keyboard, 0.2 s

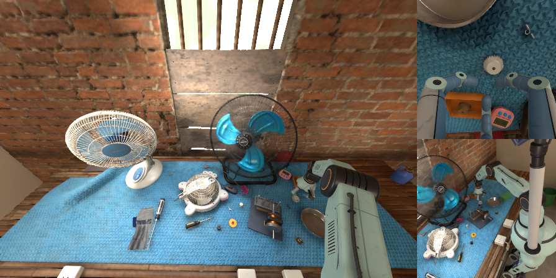R 576 804 498, 6 100 8, -73 -1 68, 34, tips 0 -25 133, 22 12 132, -22 12 132. Base. Camera 1569, 0 60 80, 100 0 0

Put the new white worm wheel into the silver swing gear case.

> a13 f2 s14 k3 j2 x1
